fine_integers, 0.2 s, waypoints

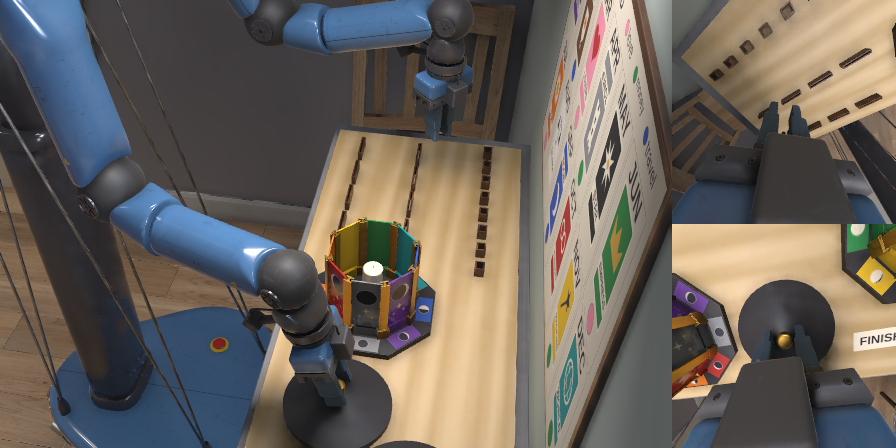R 491 -378 62, 28 0 -96, 0 -100 0, 31. L 581 139 148, 0 0 -100, -71 -71 0, 18. Base. Camera 609 -1004 989, -13 71 -69, 98 18 0
49125,-37757,6228,-31070,-1,-4417,3062,58108,13867,14768,-29015,12030,-20,1787,0,0,0

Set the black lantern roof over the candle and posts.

49090,-37751,6336,-31106,-10,-4340,0,58101,13866,14776,-29027,12028,48,1787,68,-44,0
